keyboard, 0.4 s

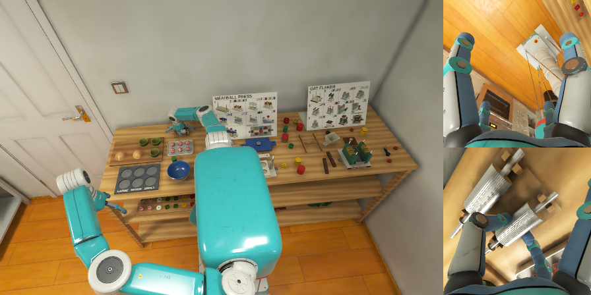R -331 1178 1167, -1 96 26, 10 26 -96, 22, tips 0 -19 122, 98 0 107, 0 17 122, -98 0 107. L -458 793 376, -1 100 0, -11 0 99, 126, tips 0 73 123, 73 0 123, 0 -73 123, -73 0 123. Base. Camera 1211, -3 76 65, 100 4 0

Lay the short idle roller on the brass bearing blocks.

R> d1 r8 w1 x15
